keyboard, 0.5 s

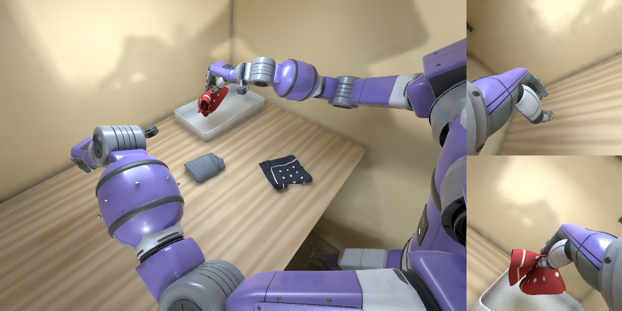R -78 386 699, -45 84 30, -70 -54 47, 0, tips 14 39 125, 21 51 126, 3 49 126, -13 47 121. L -325 421 353, -23 97 12, 86 26 -43, 35, tips 15 -22 124, 21 -72 125, 4 -72 125, -12 -72 121. Base. Camera 596, 1 72 69, 100 -2 0

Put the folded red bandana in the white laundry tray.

R> a20 f22 w39 k6 e2 l8
